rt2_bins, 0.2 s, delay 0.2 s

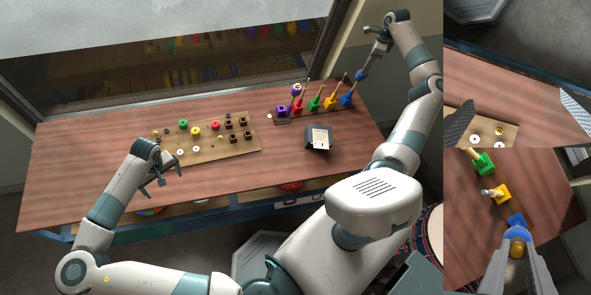R 440 -842 271, 0 0 -100, 40 -92 0, 22. L 570 233 253, 0 0 -100, 0 100 0, 128. Base. Camera 143 285 1176, 39 -30 -87, -63 -77 -1

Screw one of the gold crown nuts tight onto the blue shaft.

0 128 128 128 127 127 43 254 128 128 128 128 128 128 0 128 128 128
